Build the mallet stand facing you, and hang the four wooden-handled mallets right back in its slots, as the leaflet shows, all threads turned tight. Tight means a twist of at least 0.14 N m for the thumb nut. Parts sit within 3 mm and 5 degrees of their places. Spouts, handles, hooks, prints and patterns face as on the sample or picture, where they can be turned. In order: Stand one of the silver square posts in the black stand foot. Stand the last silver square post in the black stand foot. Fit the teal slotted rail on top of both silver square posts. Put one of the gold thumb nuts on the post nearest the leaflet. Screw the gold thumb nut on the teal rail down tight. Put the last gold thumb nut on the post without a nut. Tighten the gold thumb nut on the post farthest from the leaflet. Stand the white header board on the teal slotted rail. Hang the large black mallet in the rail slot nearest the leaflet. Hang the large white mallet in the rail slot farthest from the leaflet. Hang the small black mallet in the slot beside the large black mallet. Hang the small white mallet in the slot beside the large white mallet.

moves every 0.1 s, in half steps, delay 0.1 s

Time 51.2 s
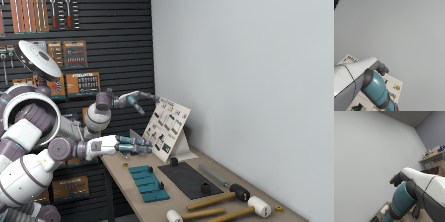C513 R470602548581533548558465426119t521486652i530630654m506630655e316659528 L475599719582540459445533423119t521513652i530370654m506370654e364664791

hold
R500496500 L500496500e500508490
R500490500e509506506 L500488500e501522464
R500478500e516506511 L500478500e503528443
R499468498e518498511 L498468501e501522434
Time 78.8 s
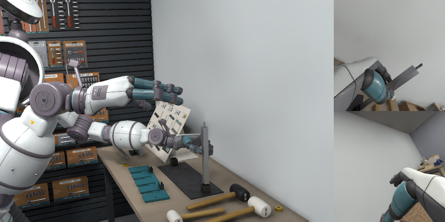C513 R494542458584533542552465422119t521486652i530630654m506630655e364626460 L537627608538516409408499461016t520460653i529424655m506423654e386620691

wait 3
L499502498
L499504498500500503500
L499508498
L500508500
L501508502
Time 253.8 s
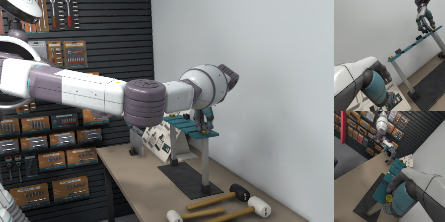C513 R537602604500600500451500587035t521530653i530586655m505585655e483551495 L468625697556583506418556490034t521469653i529415654m506415654e328549749

R501502504497402502500t500504500i500496500m500496500
R502496503497428502500t500506500i500494500m500494500e519476590
R498500501497456502500i500494500
Rt500505500i500494500m500494500
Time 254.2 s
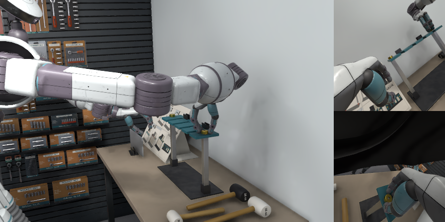C513 R537602604499600501409499542025t521535653i530580655m505580655e489548518 L468626698556583506418556489034t521469653i529415654m506415654e328549749

Rt500504500i500495500m500495500
Rt501500500i500498500m500499500
R500500500499500498500t501504499i500497499m501500499
Rt501507498i499495498m501499499
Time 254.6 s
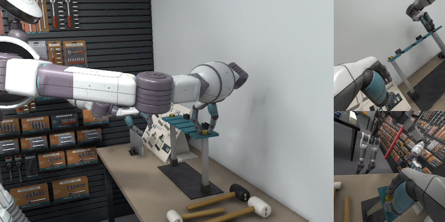C513 R537602604499600500408499540021t521536653i530578655m505577655e489548519 L468625697556583506418556490034t521469653i529415654m506415654e328549749

Rt501509498i499494498
R500500500500506500500t501510498i499493498m500497499
R500500500500530500500i500493498
R500500500500560500500t501510497i500492498m500497499e488506434
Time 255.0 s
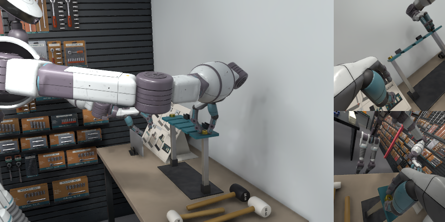C513 R537602604500600499411500546018t521538653i530577655m506576654e488548517 L468625698556583506418556489034t521469653i529415654m506415654e328549749

R499500498500590500500t501511497
R498500497500606500500t501512497i500491498m500497499e471504377
R496500498502612499500t501513497i500490497m500496499
R497498500502608499500e469456384
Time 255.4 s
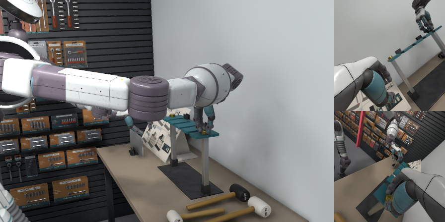C513 R537602604499600498451501587018t521538653i530577655m506576654e485549502 L468626698556583506418556490034t521469653i529415654m506415654e328549749

R497500500503596498500e475420406
R499500498503584498500t502514496i499491497e480418433
R497502500503574498500
R498500501502570499500
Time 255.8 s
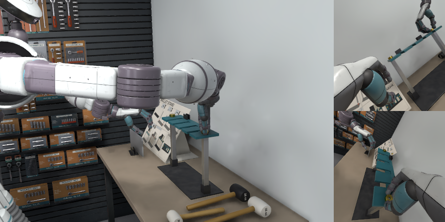C513 R537602604499600499512501599017t520538653i531576655m506576654e480537484 L468625698556583506418556489034t521469653i529415654m506415654e328549749

R500502500502568499500e491466477
R500500500502566499500e496458488
R499500498499566498500
R497502500499568498500
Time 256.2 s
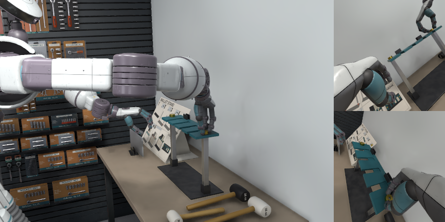C513 R537602604499600500560501580017t521539653i530577655m506576654e479529479 L468626697556583506418556490034t521469653i529415654m506415654e328549749

R500500500499572498500e507492517
R501500502499574498500
R501500502498580497500
R500502503496590498500e525500561
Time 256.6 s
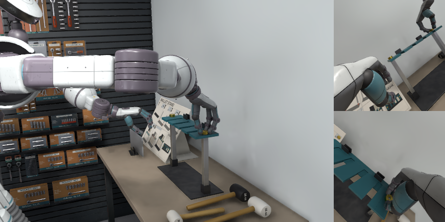C513 R537602605499600501592501540017t521539653i530577655m506576654e481528484 L468625697556583506418556490034t521469653i529415654m506415654e328549749

R501500502497602500500
R502500503497610500500e535500604
R502502503496616498500
R501500502494618499500e530510625
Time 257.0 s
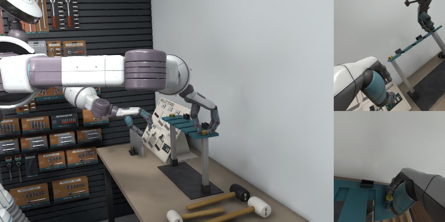C513 R537602605499600502598501478017t521539653i530577655m506576654e485529496 L468625698556583506418556489034t521469653i529415654m506415654e328549749

R500502503494610499500t501507498i500495498m500498499e522502618
R498500501496596501500t500501500i500499500m500499500e515472608
R498500501496572501500t500499500i500501500m500501500e509462583
R500498500496538501500
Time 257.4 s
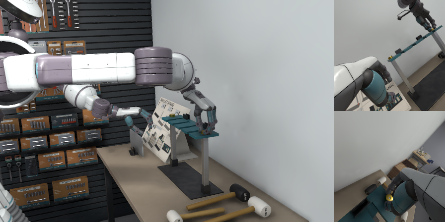C513 R537602605501600501555501417020t520537653i531578655m506577655e490526520 L468625698556583506418556489034t521469653i529415654m506415654e328549749

Rt500499500i500501500m500501500
Ri500501500m500501500
R499500498t501496500i500505500m500505500
Rt501493500i499508500m500508500
